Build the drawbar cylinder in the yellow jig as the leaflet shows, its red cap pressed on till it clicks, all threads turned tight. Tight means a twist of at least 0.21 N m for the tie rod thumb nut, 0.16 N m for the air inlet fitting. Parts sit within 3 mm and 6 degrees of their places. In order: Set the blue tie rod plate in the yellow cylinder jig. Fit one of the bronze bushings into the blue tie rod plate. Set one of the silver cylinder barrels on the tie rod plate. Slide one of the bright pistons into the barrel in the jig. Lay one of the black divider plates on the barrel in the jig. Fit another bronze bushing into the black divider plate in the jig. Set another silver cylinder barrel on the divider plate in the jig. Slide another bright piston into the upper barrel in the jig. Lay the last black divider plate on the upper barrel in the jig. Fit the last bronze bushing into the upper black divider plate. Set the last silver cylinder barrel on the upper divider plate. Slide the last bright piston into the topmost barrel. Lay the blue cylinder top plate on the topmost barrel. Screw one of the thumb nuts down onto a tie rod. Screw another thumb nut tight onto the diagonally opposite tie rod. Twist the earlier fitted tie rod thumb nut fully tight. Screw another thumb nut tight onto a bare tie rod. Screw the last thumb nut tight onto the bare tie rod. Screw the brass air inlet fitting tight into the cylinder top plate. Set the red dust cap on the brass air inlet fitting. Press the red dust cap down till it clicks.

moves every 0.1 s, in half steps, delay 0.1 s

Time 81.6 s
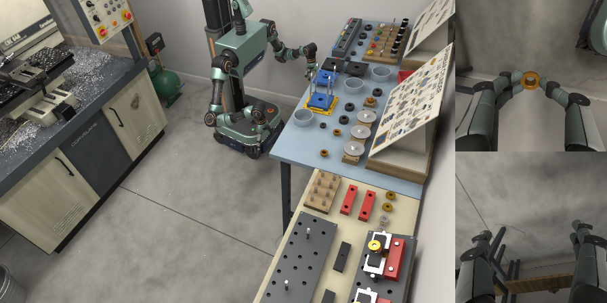C548 R505835568510599495562498578126t500425646i512574647m488574647e432809599 L601839702514598486413519546023t500521645i512480646m488481646e555821768

R498456501e501460502 L500456500e500458500
R501456502e503458501 L500454500e499458498
R501456502e501458502 L500456500e497456499
R498456501e501458502 L498456501e498458501
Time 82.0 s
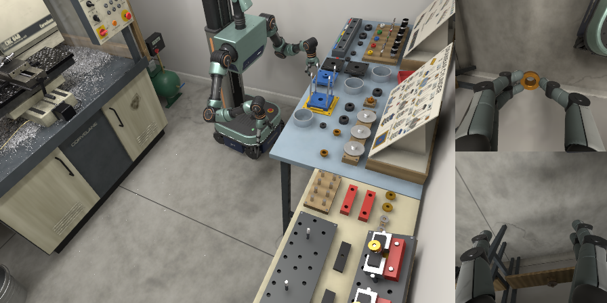C548 R506826568511599495562498578126t500425646i512574647m488574647e432800599 L602830702514598486413519546023t500521645i512480646m488481646e555812768

R498454501e500456500 L498454501e500456500
R498454501e502458499 L498454501e500456500
R498452501e502456499 L500454500e500456500
R498454501e502456499 L500454500e500456500
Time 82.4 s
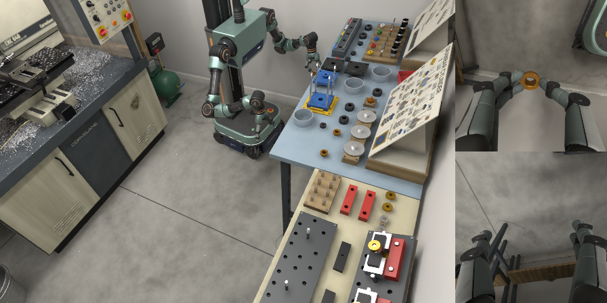C548 R505815568510599495562498578126t500425646i512574647m488574647e432790599 L601820702514598486413519546023t500521645i512480646m488481646e555802768

R498458501e501460502 L501456502e498458501
R500454500e503458501 L499454503e500456500
R500454500e502458499 L498454501e500458500
R498456501e502458499 L498456501e500458500
